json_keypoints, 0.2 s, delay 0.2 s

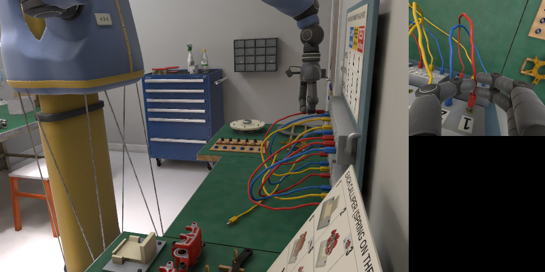R 876 119 221, 2 -11 -99, -31 94 -11, 0, tips 0 -14 158, 15 7 160, -15 8 160. Base. Camera 1048 -1067 499, -42 86 -29, 90 43 -5
{"arm": {"points": [873.4, 132.7, 339.8, 878.8, 109.6, 221.7, 872.6, 128.5, 219.4], "thumb": [0.0, -13.6, 158.3], "index": [15.2, 7.3, 159.9], "middle": [-15.2, 7.8, 159.7]}, "base": [0.0, 0.0, 0.000]}

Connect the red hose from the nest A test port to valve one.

{"arm": {"points": [876.8, 133.1, 339.5, 882.4, 110.0, 221.5, 876.1, 128.8, 219.2], "thumb": [0.0, -9.2, 155.9], "index": [15.2, 4.1, 157.4], "middle": [-15.2, 4.0, 157.6]}}
